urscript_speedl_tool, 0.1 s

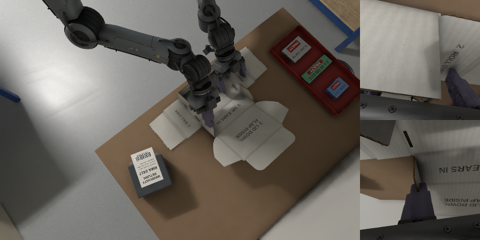R 107 869 203, 26 74 -63, 81 18 55, 2. L 208 918 375, 35 84 -41, 76 0 64, 94. Base. Camera 939, 0 97 24, 100 0 0

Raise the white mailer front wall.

speedl(in_tool([0.067, 0.012, -0.037, 0.48, 0.09, 0.40]), a=5) # right
rq_move(255) # right
speedl(in_tool([0.000, 0.000, 0.000, 0.00, 0.00, 0.00]), a=5) # left
rq_move(0) # left
set_base([0.000, 0.000, 0.00])
